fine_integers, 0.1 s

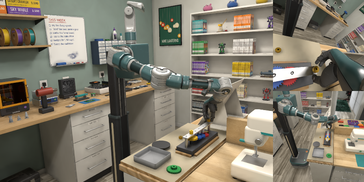R 565 17 124, -1 -2 -100, -78 62 -1, 33, tips 15 23 124, 24 71 126, 6 71 126, -10 41 66, -22 40 59. Base. Camera 990 -1192 550, -60 78 -20, 80 60 -5
56534,1699,12432,13549,-28203,191,3285,1493,2294,12405,2386,7069,12585,590,7088,12556,-1004,4066,6603,-2175,3950,5921,0,0,0

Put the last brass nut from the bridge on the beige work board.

56387,1670,12386,6737,-30613,112,3276,1526,2284,12405,2381,7017,12536,586,7036,12508,-1005,4065,6610,-2148,3955,5931,-6,10,1
